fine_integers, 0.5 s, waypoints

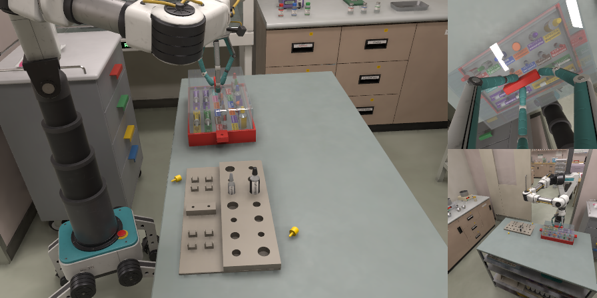R 482 -146 126, -1 0 -100, -97 -25 1, 38, tips 0 -16 199, 37 22 199, -14 9 199. Base. Camera 151 -1183 629, 26 78 -57, 94 -34 -4
48202,-14601,12626,24761,-19258,-217,3760,0,-1597,19894,3664,2196,19906,-1416,924,19923,0,0,0

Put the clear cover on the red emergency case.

48168,-14622,15896,24765,-19262,-222,8134,0,-4357,19906,5330,3107,19912,-3718,2151,19929,-1,-7,1
